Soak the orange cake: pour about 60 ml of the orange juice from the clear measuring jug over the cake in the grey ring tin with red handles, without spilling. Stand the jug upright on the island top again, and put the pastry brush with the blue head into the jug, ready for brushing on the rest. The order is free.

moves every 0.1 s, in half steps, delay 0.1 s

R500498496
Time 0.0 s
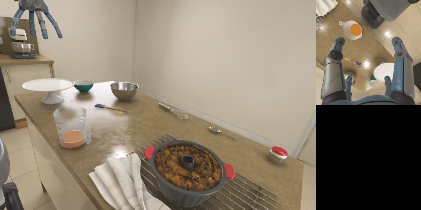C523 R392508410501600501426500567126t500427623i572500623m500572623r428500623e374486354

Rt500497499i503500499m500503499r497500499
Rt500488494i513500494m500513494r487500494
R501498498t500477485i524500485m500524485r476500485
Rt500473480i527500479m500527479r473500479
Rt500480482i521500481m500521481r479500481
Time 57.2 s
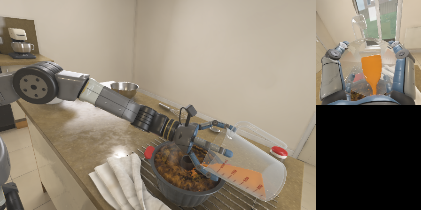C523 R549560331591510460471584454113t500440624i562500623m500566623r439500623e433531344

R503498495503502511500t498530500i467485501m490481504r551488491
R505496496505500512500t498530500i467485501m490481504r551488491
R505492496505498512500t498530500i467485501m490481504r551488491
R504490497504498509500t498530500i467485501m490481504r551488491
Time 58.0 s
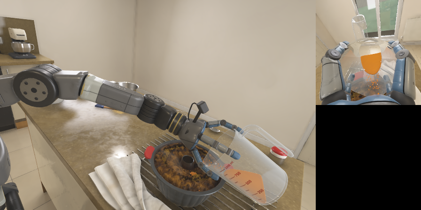C523 R551559330589525461459581459113t500440624i562500623m500566623r439500623e434533343

Rt498530500i467485501m490481504r551488491
R498496499t498530500i467485501m490481504r551488491
Rt498530500i467485501m490481504r551488491
Rt498530500i467485501m490481504r551488491
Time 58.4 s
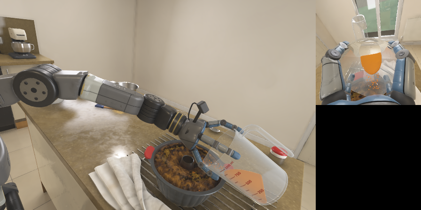C523 R551559330589525461459581459113t500440624i562500623m500566623r439500623e434533343

Rt498530500i467485501m490481504r551488491
Rt498530500i467485501m490481504r551488491
R496494498t498530500i467485501m490481504r551488491
R494494499t498530500i467485501m490481504r551488491
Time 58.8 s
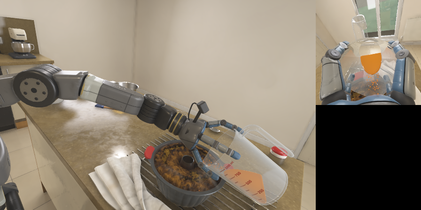C523 R551559330589525461459581459114t500440624i562500623m500566623r439500623e434533343

Rt498530500i467485501m490481504r551488491
Rt498530500i467485501m490481504r551488491
R498496499t498530500i467486501m490481504r551488491
Rt498530500i467486501m490481504r551488491
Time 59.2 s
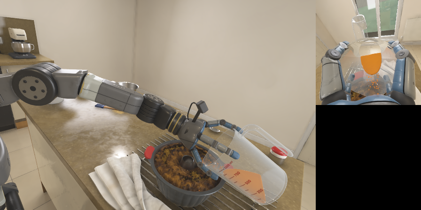C523 R551559330589525461459581459114t500440624i562500623m500566623r439500623e433532343

Rt498530500i467486501m490481504r551488491
Rt498530500i467486501m490481504r551488491
Rt498530500i467486501m490481504r551488491
Rt498530500i467486501m490481504r551488491
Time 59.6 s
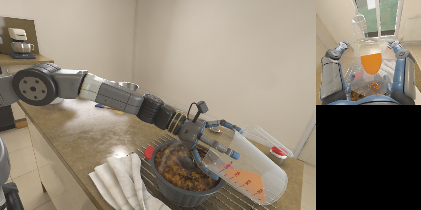C523 R551559330589525461459581459114t500440624i562500623m500566623r439500623e434532343

Rt498530500i467486501m490481504r551488491
Rt498530500i467486501m490481504r551488491
Rt498530500i467486501m490481504r551488491
Rt498530500i467486501m490481504r551488491
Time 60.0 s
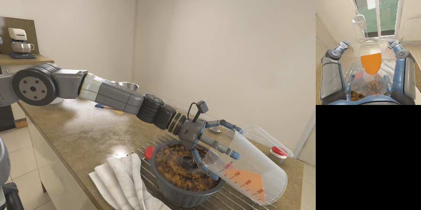C523 R551559330589525461459581459114t500440624i562500623m500566623r439500623e433532343

Rt498530500i467486501m490481504r551488491
Rt498530500i467486501m490481504r551488491
Rt498530500i467486501m490481504r551488491
Rt498530500i467486501m490481504r551488491
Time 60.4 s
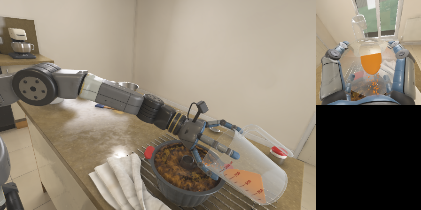C523 R551559330589525461459581459114t500440624i562500623m500566623r439500623e433532343

Rt498530500i467486501m490481504r551488491
Rt498530500i467486501m490481504r551488491
Rt498530500i467486501m490481504r551488491
Rt498530500i467486501m490481504r551488491
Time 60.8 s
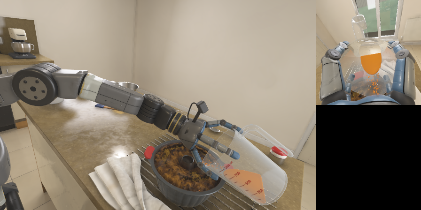C523 R551559330589525461459581459114t500440624i562500623m500566623r439500623e433532343

Rt498530500i467486501m490481504r551488491
R497494501t498530500i467486501m490481504r551488491
R492488502502500501500t498530500i467486501m490481504r551488491
R483482507502500505500t498530500i467486501m490481504r551488491
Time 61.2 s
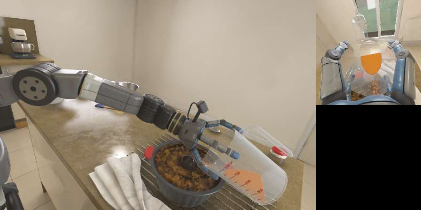C523 R550559330589525461459581459114t500440624i562500623m500566623r439500623e433532343

R468474513503500511500t498530500i467486501m490481504r551488491
R455466521506502514500t498530500i467486501m490481504r551488491
R439458529510502519500t498530500i467486501m490481504r551488491
R427458536512500524500t498530500i467486501m490481504r551488491
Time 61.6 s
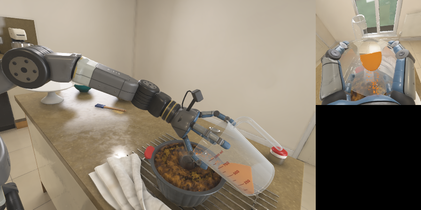C523 R543554334585535461451579462113t500440624i562500623m500566623r439500623e430522344

R415462541513500527500t498530500i467486501m490481504r551488491
R406468545514502530500t498530500i467486501m490481504r551488491
R403474546514502530500t498530500i467486501m490481504r551488491
R405480547512502529500t498530500i467486501m490481504r551488491
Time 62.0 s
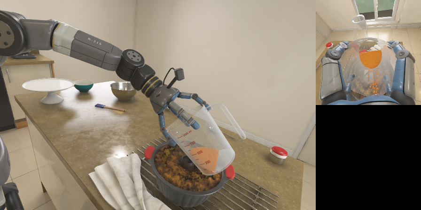C523 R525548342576555465435570470113t500440624i562500623m500566623r439500623e418506346

R405486547513502527500t498530500i467486501m490481504r551488491
R405490547514502525500t498530500i467486501m490481504r551488491
R403498546512502524500t498530500i467486501m490481504r551488491
R406506545510502523500t498530500i467486501m490481504r552488491
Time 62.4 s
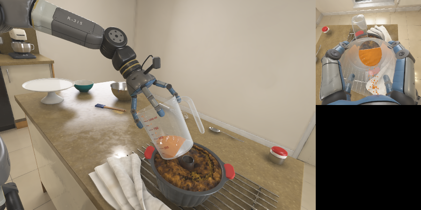C523 R504546353563571470423559477114t500439624i562500623m500566623r439500623e406496347

R408516546510502523500t498530500i467486501m490481504r551488491
R409524544511502522500t498530500i467486501m490481504r551488491
R410532543512502520500t498530500i466486501m490481504r551488491
R411534544510502519500t498530500i466486501m490481504r551488491
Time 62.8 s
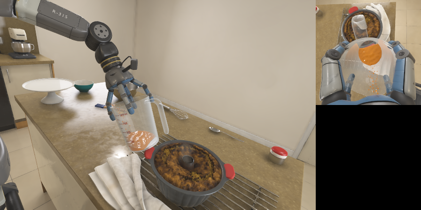C523 R484551363550583476414547482114t500439624i562500623m500566623r439500623e397490348

R410536545509502521500t498530500i466486501m490481504r552488491
R409536544510502519500t498530500i466486501m490481504r552488491
R409534544509502518500t498530500i466486501m490481504r551488491
R410532545509502518500t498530500i466486501m490481504r551488491
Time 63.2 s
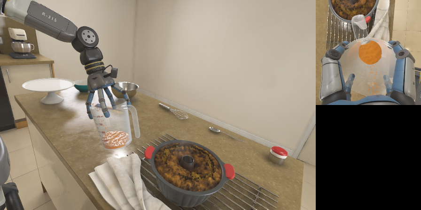C523 R465559372538590481408536486114t500439624i562500623m500566623r439500623e390488348

R410532545509502516500t498530500i466486501m490481504r551488491
R410530545508502515500t498530500i466486501m490481504r551488491
R408528546508502515500t498530500i466486501m490481504r551488491
R408530546509502514500t498530500i466486501m490481504r551488491
